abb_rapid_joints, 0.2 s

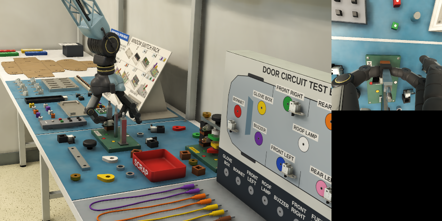R joints -16 31 -1 113 1 30 22, 669 167 49, 10 3 -99, 99 -14 10, 22, tips 0 -26 158, 30 95 176, 0 19 159, -30 95 176. Torso joints 449. Base. Camera -37 -1268 564, 52 80 -28, 84 -54 4
MoveAbsJ [-16.4,31.1,-1.4,112.9,1.5,29.8,21.8], vmax, fine, tool0;
g_MoveTo 21.8;
Set_thumb [0.0,-26.2,157.8];
Set_index [30.3,94.6,175.7];
Set_middle [0.0,18.9,158.6];
Set_ring [-30.3,94.7,175.7];
Set_torso [448.5];
Set_base [0.0,0.0,0.0];

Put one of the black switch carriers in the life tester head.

MoveAbsJ [-16.4,31.2,-1.3,113.0,1.5,29.4,21.7], vmax, fine, tool0;
g_MoveTo 7.0;
Set_thumb [0.0,-11.3,148.9];
Set_index [30.3,94.3,175.9];
Set_middle [0.0,-0.3,150.0];
Set_ring [-30.3,94.4,175.8];
Set_base [0.1,0.0,0.0];
